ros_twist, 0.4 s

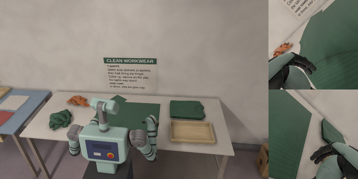R 433 -317 95, 0 -1 -100, 94 -35 0, 48, tips 13 10 105, 18 70 106, 3 72 105. L 361 197 84, 0 -1 -100, -95 -31 0, 48, tips 13 -10 105, 18 -70 106, 3 -72 105. Base. Camera -960 -450 1449, 82 18 -55, 17 -98 -6

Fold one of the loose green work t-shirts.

right_twist: {linear: {x: 0.028, y: 0.005, z: -0.087}, angular: {x: 0.00, y: -0.01, z: 0.60}}
right_gripper: {position: 0.045}
right_thumb: {thumb_x: 0.000, thumb_y: 0.000, thumb_z: 0.000}
right_index: {index_x: 0.000, index_y: -0.005, index_z: 0.000}
right_middle: {middle_x: 0.000, middle_y: -0.008, middle_z: 0.000}
left_twist: {linear: {x: -0.055, y: -0.053, z: -0.069}, angular: {x: 0.00, y: 0.00, z: 0.39}}
left_gripper: {position: 0.045}
left_thumb: {thumb_x: 0.000, thumb_y: 0.000, thumb_z: 0.000}
left_index: {index_x: 0.000, index_y: 0.007, index_z: 0.000}
left_middle: {middle_x: 0.000, middle_y: 0.008, middle_z: 0.000}
cmd_vel: {linear: {x: 0.000, y: 0.000}, angular: {z: 0.000}}
